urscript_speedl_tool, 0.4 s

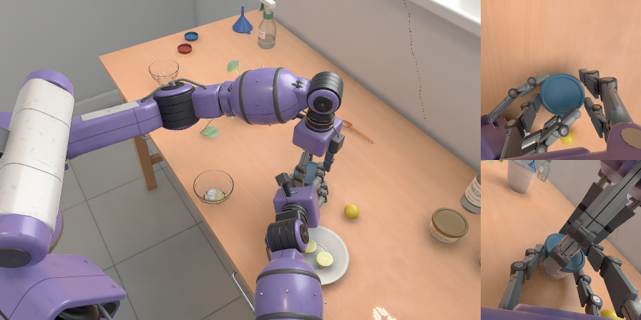R 171 775 634, 30 34 89, 92 -33 -19, 64. L 178 757 648, 0 100 0, 61 0 79, 76. Camera 818, 0 74 67, 100 0 0

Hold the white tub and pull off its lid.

speedl(in_tool([0.000, 0.000, 0.000, 0.00, 0.00, 0.00]), a=5) # right
rq_move(137) # right
speedl(in_tool([0.000, 0.001, -0.005, 0.00, 0.00, 0.00]), a=5) # left
rq_move(116) # left
